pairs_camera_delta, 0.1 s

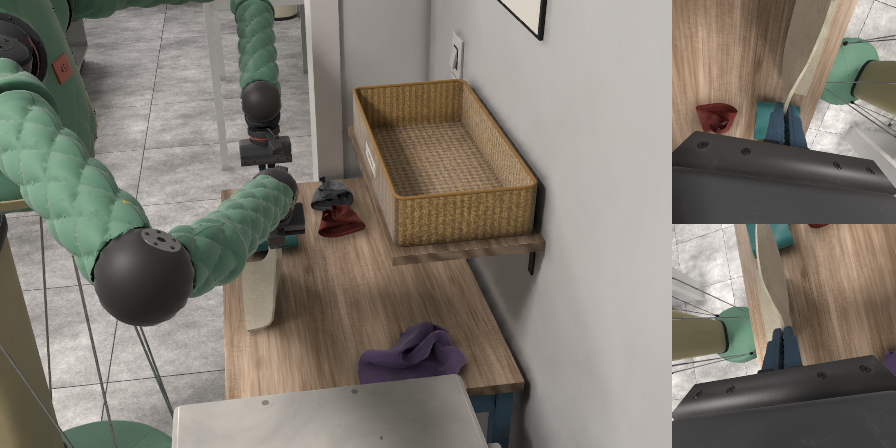R -121 36 1656, -5 44 90, 99 -9 10, 3. L -150 -72 1853, 4 91 42, -99 10 -10, 4. Base. Camera 1871, -3 -85 -52

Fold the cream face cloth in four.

R: position x=+18 y=+11 z=+9 rotation rx=+0.1 ry=+0.5 rz=-0.8 grip=-3 | L: position x=+17 y=+10 z=+9 rotation rx=+0.0 ry=+0.5 rz=-0.8 grip=+2 | base forward=+0 left=+0 turn_left=+0.0
